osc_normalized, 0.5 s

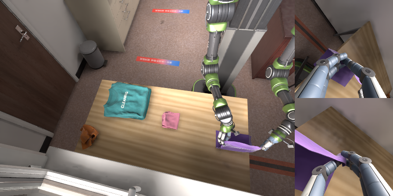R 653 -50 887, 71 0 -71, 46 -76 46, 0, tips 0 -5 145, 12 1 147, -12 3 147. L 641 173 917, 42 -20 -89, 65 -62 45, 0, tips 0 4 146, 12 -1 146, -12 -2 147. Base. Camera 943 -348 2022, -41 -20 -89, -22 97 -11

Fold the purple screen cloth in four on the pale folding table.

[-0.123, -0.006, -0.089, 0.000, 0.000, 0.000, 1.00, 0.000, 0.000, 0.000, 0.000, 0.000, 0.000, 0.000, 0.000, 0.000, -0.176, -0.003, -0.162, 0.000, 0.000, 0.000, 0.99, 0.000, 0.000, 0.000, 0.000, 0.000, 0.000, 0.000, 0.000, 0.000, 0.000, 0.000, 0.000]
